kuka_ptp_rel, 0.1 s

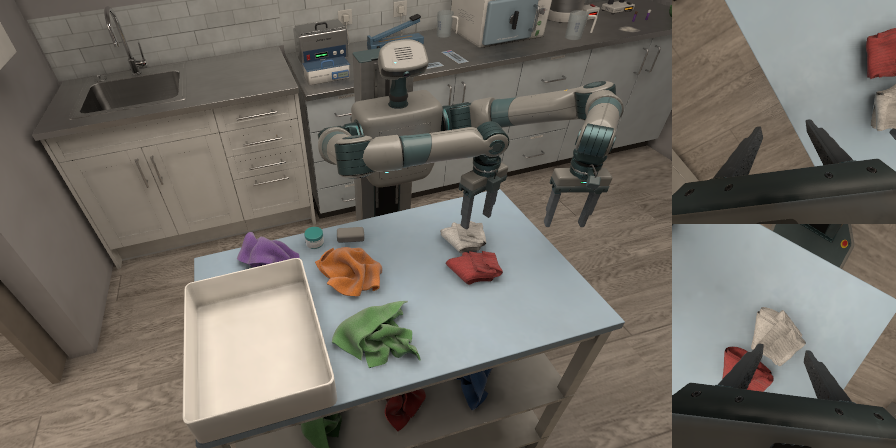R joints 116 7 -92 89 -65 92 64, 539 68 928, 0 0 -100, -31 95 0, 75. L joints 119 42 -103 89 111 -97 27, 628 289 929, 0 0 -100, -32 -95 0, 80. Torso joints 464. Base. Camera 1373 -485 1761, -74 13 -66, 23 97 -7

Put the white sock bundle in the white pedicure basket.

R: PTP_REL {A1 -0.34, A2 0.25, A3 0.49, A4 0.39, A5 -0.35, A6 0.33, A7 -3.15}
R: GRIP(78.4)
